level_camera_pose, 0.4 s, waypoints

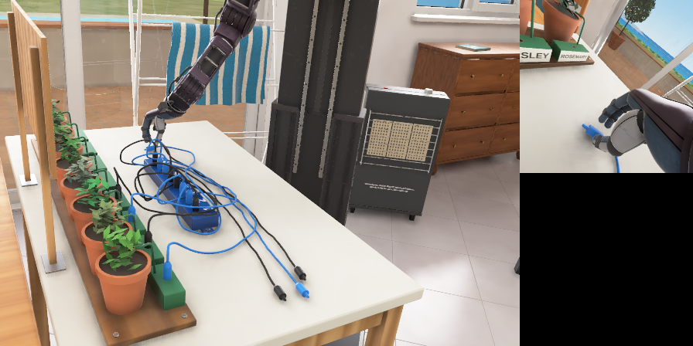R -256 507 1318, -12 99 -6, -77 -6 64, 18, tips 13 24 104, 19 54 105, 5 54 105, -8 34 55, -18 33 50. Base. Camera 536, 4 40 92, 100 -9 0
R436627579488599494423494564018t500500500i500500500m500500500r500500500l500500500 B500500500

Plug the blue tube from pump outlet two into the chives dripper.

R436631579488599494424494565018
